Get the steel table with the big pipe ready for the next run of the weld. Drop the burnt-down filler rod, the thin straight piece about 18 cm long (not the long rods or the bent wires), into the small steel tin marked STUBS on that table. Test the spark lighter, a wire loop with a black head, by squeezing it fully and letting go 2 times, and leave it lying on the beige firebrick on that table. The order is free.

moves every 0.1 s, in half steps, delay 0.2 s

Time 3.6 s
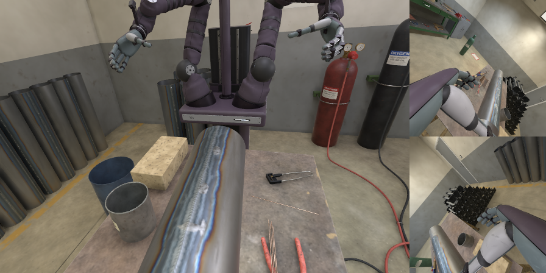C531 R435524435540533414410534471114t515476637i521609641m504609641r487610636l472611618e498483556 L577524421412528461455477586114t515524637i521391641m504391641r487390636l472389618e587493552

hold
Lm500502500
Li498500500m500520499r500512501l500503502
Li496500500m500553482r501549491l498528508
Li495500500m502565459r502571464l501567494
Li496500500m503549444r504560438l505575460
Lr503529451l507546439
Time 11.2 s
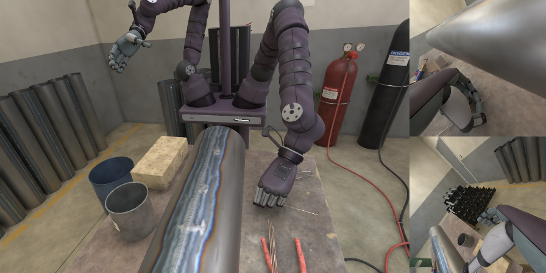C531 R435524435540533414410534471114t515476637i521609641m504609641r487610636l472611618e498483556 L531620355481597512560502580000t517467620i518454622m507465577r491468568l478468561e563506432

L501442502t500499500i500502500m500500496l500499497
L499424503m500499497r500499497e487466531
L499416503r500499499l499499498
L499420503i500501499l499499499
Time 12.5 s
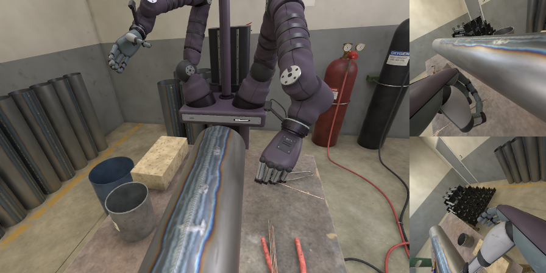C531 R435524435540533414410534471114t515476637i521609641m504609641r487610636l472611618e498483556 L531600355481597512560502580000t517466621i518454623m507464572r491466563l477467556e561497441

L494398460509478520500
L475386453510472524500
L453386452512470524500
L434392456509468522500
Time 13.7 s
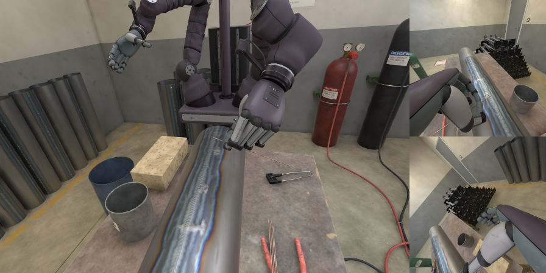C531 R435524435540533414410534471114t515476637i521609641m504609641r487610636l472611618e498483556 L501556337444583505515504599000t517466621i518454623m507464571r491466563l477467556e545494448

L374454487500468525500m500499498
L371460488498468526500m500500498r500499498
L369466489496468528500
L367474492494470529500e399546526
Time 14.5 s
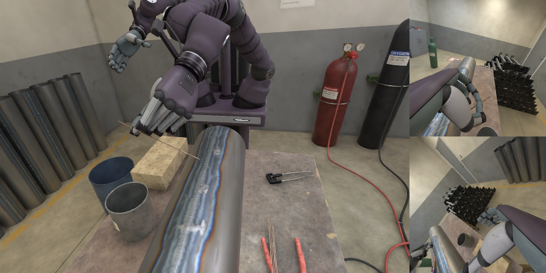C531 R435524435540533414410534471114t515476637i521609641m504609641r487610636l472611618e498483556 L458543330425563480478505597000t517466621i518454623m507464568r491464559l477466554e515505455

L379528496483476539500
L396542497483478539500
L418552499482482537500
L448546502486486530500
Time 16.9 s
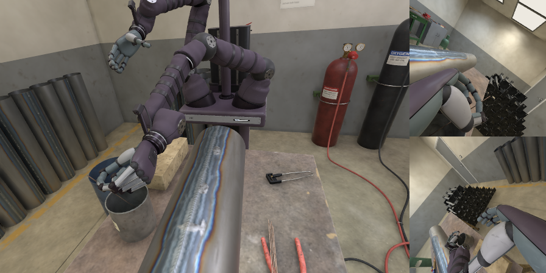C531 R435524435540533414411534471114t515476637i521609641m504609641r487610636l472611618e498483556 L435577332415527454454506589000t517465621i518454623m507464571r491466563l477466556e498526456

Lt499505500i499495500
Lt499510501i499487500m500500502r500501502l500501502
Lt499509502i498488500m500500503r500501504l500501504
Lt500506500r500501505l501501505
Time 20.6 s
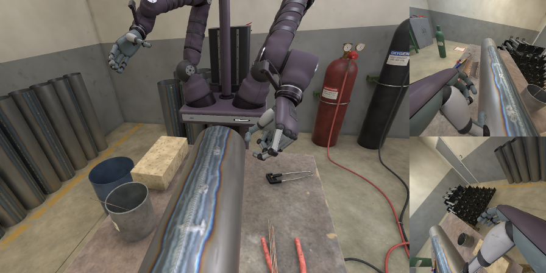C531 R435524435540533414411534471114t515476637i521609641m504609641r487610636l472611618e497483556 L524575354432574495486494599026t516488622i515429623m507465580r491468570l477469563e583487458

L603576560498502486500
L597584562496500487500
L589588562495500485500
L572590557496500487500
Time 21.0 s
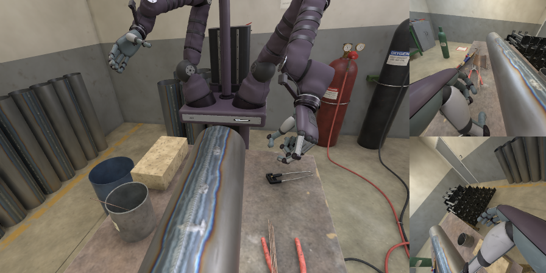C531 R435524435540533414411534471114t515476637i521609641m504609641r487610636l472611618e498483556 L544589365439579495487496599026t516488622i515429623m507465580r491468570l477469563e596489463

L555586548496500487500e515512489
L531566532
L514544519498500494500
L502520508
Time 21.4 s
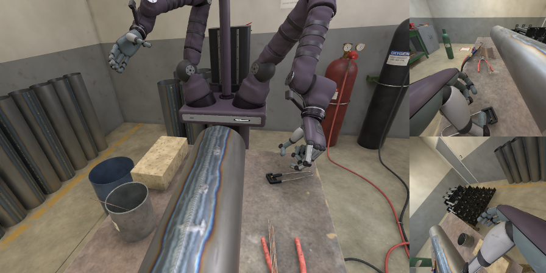C531 R435524435540533414410534471114t515476637i521609641m504609641r487610636l472611618e498483556 L554604374445583493487500599026t516488622i515429623m507465580r491468570l477469563e601491462

hold
hold
hold
hold
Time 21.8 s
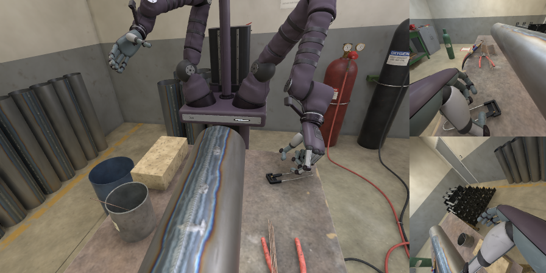C531 R435524435540533414410534471114t515476637i521609641m504609641r487610636l472611618e498483556 L555606374446584493487500599026t516488622i515429623m507465580r491468570l477469563e601492461

hold
hold
L496498501
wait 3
L499498503
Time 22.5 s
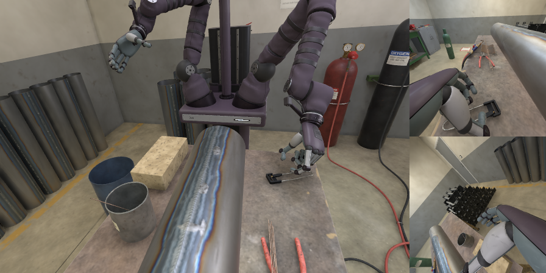C531 R435524435540533414410534471114t515476637i521609641m504609641r487610636l472611618e498483556 L554606374446584493487500599026t516488622i515429623m507465580r491468570l477469563e600491461

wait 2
L490518501
L484540501
L477560501
L479566500
L484556501
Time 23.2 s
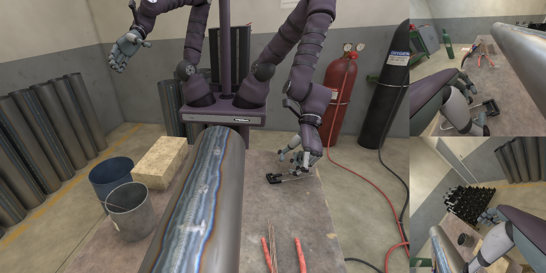C531 R435524435540533414410534471114t515476637i521609641m504609641r487610636l472611618e498483556 L553610374446584493487500599026t516488622i515429623m507465580r491468570l477469563e600494456

L490540501
L496522501499498498500
hold
Lt499500500
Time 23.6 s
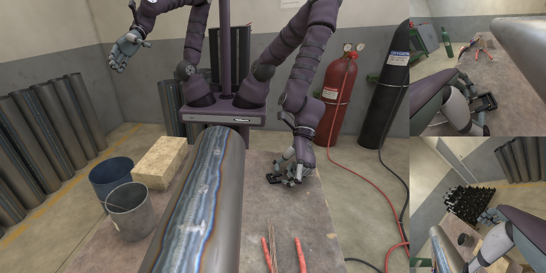C531 R435524435540533414410534471114t515476637i521609641m504609641r487610636l472611618e498483556 L550619374446584493487500599026t516488622i515429623m507465580r491468570l477469563e600498450

Lt498500500
hold
hold
L499502503
Lt498496500i500505500
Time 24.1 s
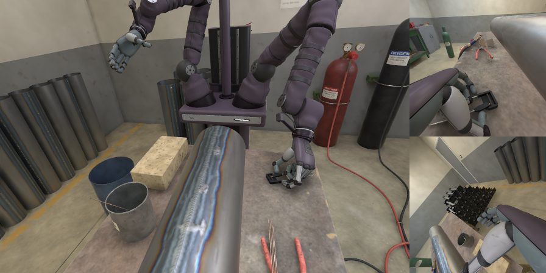C531 R435524435540533414410534471114t515476637i521609641m504609641r487610636l472611618e498483556 L550619374446584492486500599026t516487622i515429623m507465580r491468570l477469563e599498450

Lt499495500
L501500502i500505500
Lt499496500i500505500
Lt499497500i500505500
L501500502t499501500i500501500
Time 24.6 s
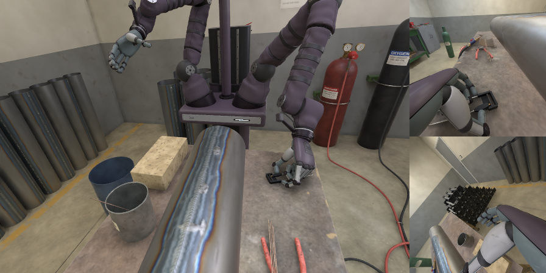C531 R435524435540533414410534471114t515476637i521609641m504609641r487610636l472611618e498483556 L550620374446584492486500599019t516484622i515434623m507465580r491468570l477469563e599498450

Lt499499499i500502498m500500497r500500498l500499498
Lt500498499m500500496r500500496l500499497
Lt500496500i501504499m500500496
L501494502t499497500m500500496r500499496l500499497
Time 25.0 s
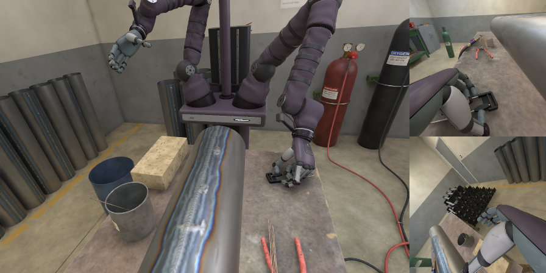C531 R435524435540533414410534471114t515476637i521609641m504609641r487610636l472611618e498483556 L550620374446584492486500599018t516484621i515436622m507465578r491468569l477468561e599498450

L501486502t499499500i500503500m500500496r500499496l500499497
L498472501m500500496l500499497
L498460501t500498500i500503499m500499498r500499498
L498452501t501498500r500499500
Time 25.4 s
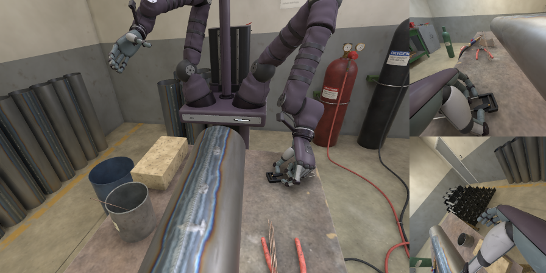C531 R435524435540533414410534471114t515476637i521609641m504609641r487610636l472611618e498483556 L551618374446584492486500599016t515482621i516437623m507465572r491467563l477467557e599497451

L499450503
L499456503
L499466503
L499480503
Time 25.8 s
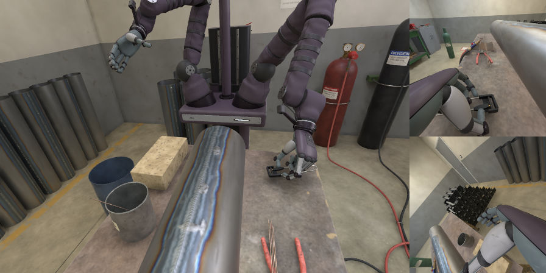C531 R435524435540533414410534471114t515476637i521609641m504609641r487610636l472611618e498483556 L551611374446584492486500599016t516481622i516437623m507464572r491466563l477466556e598494455

hold
hold
hold
L498476501499496503500t501497499i501505498m500500499r500500499
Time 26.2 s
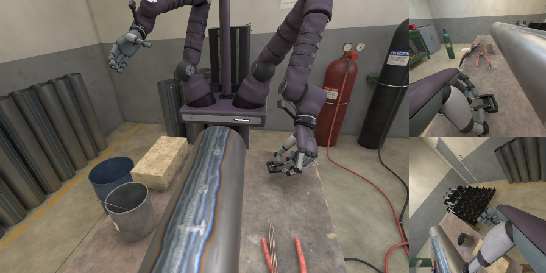C531 R435524435540533414410534471114t515476637i521609641m504609641r487610636l472611618e498483556 L550608374446584492486500599016t516481622i516437623m507464572r491466563l477466556e597492458

L496452501497490503500m500500498l500500499
L488424502491482505500t501496499r500499498l500499498
L478412505487476506500t500496500i501505499m500499498r500499498
R495496504 L472410505485474507500m500499498r500499498
R493492504 L469418508485474507500t499498500i500503499m500500499
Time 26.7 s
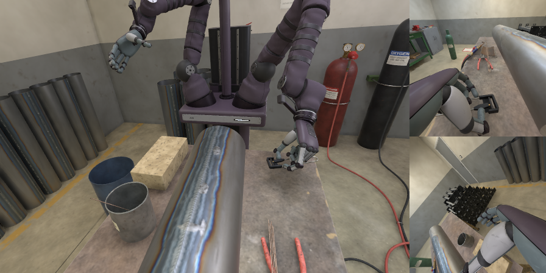C531 R435524435540533414410534471114t515476637i521609641m504609641r487610636l472611618e498483556 L549601374445583486480503598014t517480621i516438623m507464570r491465561l477466555e593486464

R485488507 L467426508487476506500m500501501r500501501l500501501
R480482509 L462432512489476506500m500501503r500501502
R471478509 L456434514492476507500l500501502
R469474510 L449434516492476507500t500499499
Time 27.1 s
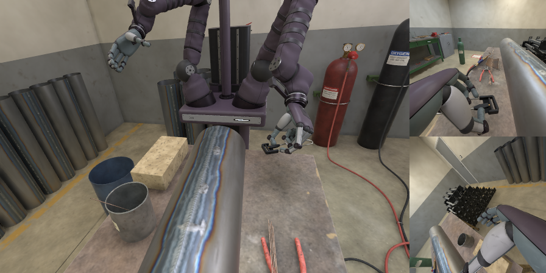C531 R434523435540533414410534471114t515476637i521609641m504609641r487610636l472611618e497482556 L544587374445579471465510593013t516479622i516438623m507464569r491465561l477466555e589481473

R466470511 L437434520494474506500i501504498
R464468511 L424432526494472508500t501498500m500500499l500499499
R464468511 L405436532498468507500t501497500i501506498m500500498r500499499l500499498
R464470511 L389442539501468508500m500499497r500499498
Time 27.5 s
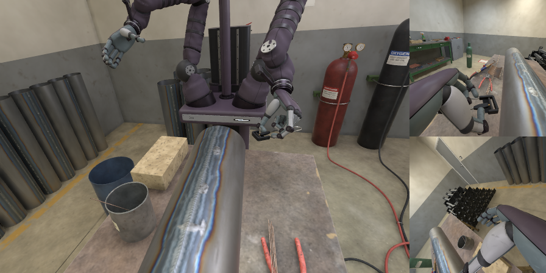C531 R430519437540533414410534471114t515476637i521609641m504609641r487610636l472611618e495482555 L537577375447575461453513588013t516479621i516438623m507464571r491466562l477467556e589480478

R470472512 L377454543504468507500
R472476511 L369466543506468506500t500496499l500500499
R480480509 L367482542509470503500
R485486505 L364496541511472503500
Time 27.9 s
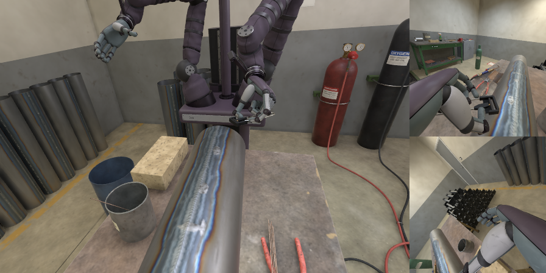C531 R423514438540533414410534471114t515476637i521609641m504609641r487610636l472611618e492480554 L518566381453573450436510576012t517479622i516440623m507463568r491465560l477466554e582479476

R492492502 L363510537513474502500
L364522535513474502500
L365532530513474500500
R501498502 L367542525513474500500
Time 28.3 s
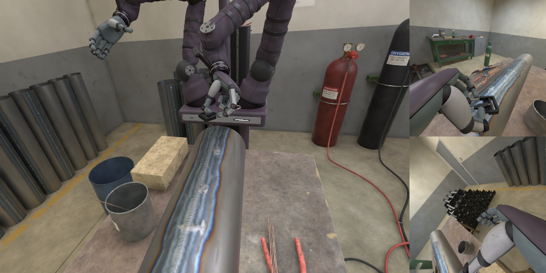C531 R421512439540533414410534471114t515476637i521609641m504609641r487610636l472611618e492480554 L495566387460575448424505565012t517478622i516440623m507463568r491465560l477466554e566482463

L370550520512474498500
L375558516512474498500
L380568511511474496500
L385574507510474497500
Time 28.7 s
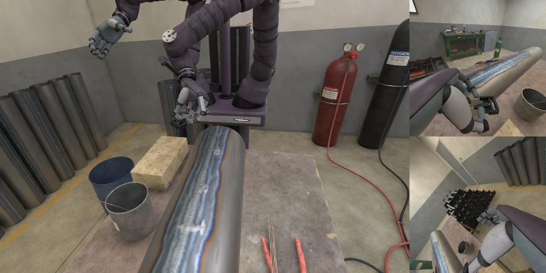C531 R420512439540533414410534471114t515476637i521609641m504609641r487610636l472611618e492480554 L474573390469580448415501552012t517478622i516440623m507463568r491465560l477466554e543491453

L398578503508474498500
L416576499506476498500
L445560499502482499500
L472540498500490500500
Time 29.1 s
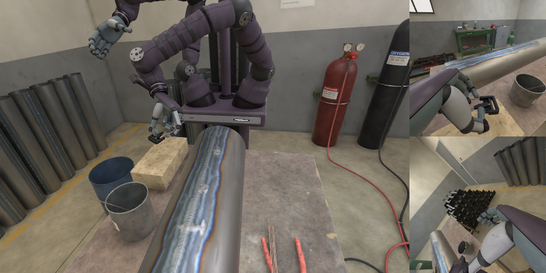C531 R420512439540533414410534471114t515476637i521609641m504609641r487610636l472611618e492480554 L455586391479583449408500538012t517478622i516440623m507463568r491465560l477466554e520507448

L492518501
hold
hold
hold
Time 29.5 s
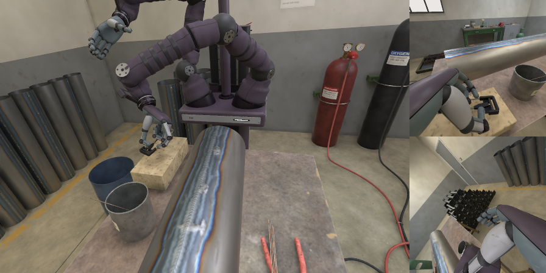C531 R420512439540533414410534471114t515476637i521609641m504609641r487610636l472611618e492480554 L450593390483584448405500532012t517478622i516440623m507463568r491465560l477466554e515512447

hold
hold
R505496503 L504496501
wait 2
R505496503
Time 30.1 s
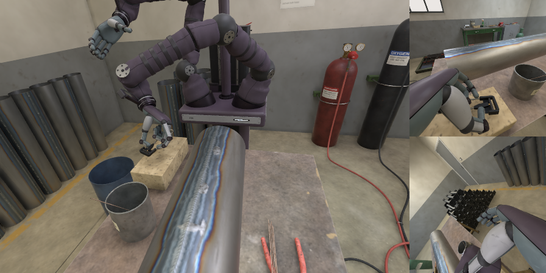C531 R420511439540533414411534471114t515476637i521609641m504609641r487610636l472611618e492480554 L450593390482584448405500532012t517478622i516440623m507463568r491465560l477466554e515512447

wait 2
L503508503
L503520503
L505532503
L505538503i501505497r500500499
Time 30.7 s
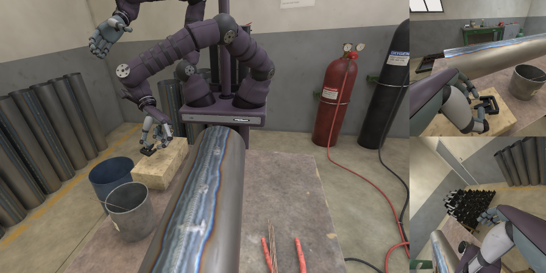C531 R421511439540533414411534471114t515476637i521609641m504609641r487610636l472611618e492480554 L450594391482584448405500532012t517478622i516440623m507463568r491465560l477466554e515512447

L505538503
L503538503
L503530503t499499500i500503498r500500501
L503520501m500501502r500501502l500500501
